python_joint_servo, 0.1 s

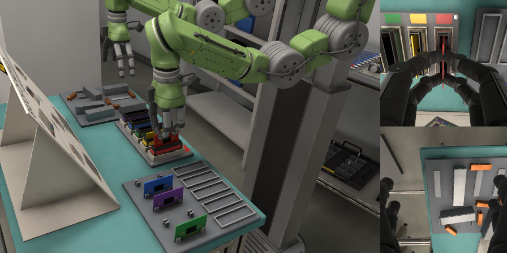R joints 20 -22 77 56 122 145 12, 452 -334 97, 0 0 -100, 0 100 0, 126, tips 18 -74 147, 18 74 147, -18 74 147, -18 -74 147. L joints -14 -1 55 57 116 156 37, 499 85 82, -9 -2 -100, 2 100 -3, 0, tips 18 5 145, 18 -6 146, -18 -6 146, -18 5 146. Torso joints 788. Base. Camera 890 718 542, -51 -70 -51, -84 54 10
right.servo_j([0.353, -0.381, 1.347, 0.979, 2.131, 2.534, 0.207])
right.gripper.move(0.126)
right.move_thumb(0.018, -0.074, 0.147)
right.move_index(0.018, 0.074, 0.147)
right.move_middle(-0.018, 0.074, 0.147)
right.move_ring(-0.018, -0.074, 0.147)
left.servo_j([-0.238, -0.025, 0.966, 1.003, 2.024, 2.719, 0.645])
left.gripper.move(0.000)
left.move_thumb(0.018, 0.005, 0.145)
left.move_index(0.018, -0.006, 0.146)
left.move_middle(-0.018, -0.006, 0.146)
left.move_ring(-0.018, 0.005, 0.146)
torso.move(0.788)
base.move(0.000, 0.000, 0.000)

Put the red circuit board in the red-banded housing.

right.servo_j([0.353, -0.385, 1.358, 0.976, 2.125, 2.542, 0.201])
left.servo_j([-0.244, -0.080, 0.940, 1.093, 2.110, 2.609, 0.740])
left.move_thumb(0.018, -0.024, 0.126)
left.move_index(0.018, 0.034, 0.113)
left.move_middle(-0.018, 0.035, 0.114)
left.move_ring(-0.018, -0.034, 0.114)
torso.move(0.786)
